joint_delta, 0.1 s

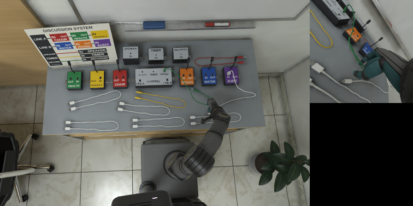R joints 40 1 -5 136 62 27 -99, 359 -187 100, 0 -4 -100, 100 0 0, 12, tips 13 22 104, 13 56 105, 5 37 62. Torso joints 474. Base. Camera 113 136 1280, 23 -2 -97, -4 -100 2

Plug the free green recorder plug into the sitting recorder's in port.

R499476499495449513556501t500500500i500500500m500500500 B500500500
